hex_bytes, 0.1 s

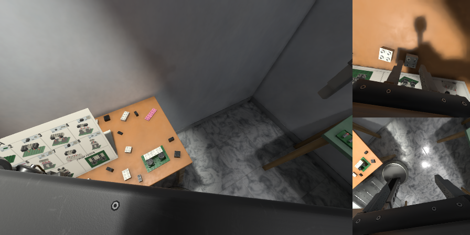R 381 216 213, 0 100 0, 100 0 8, 110. L -495 689 80, 1 100 0, -91 1 -41, 40. Camera 738, 0 83 55, 100 0 0

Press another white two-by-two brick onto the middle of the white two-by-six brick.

800800800800800800000800800800800800800A1D
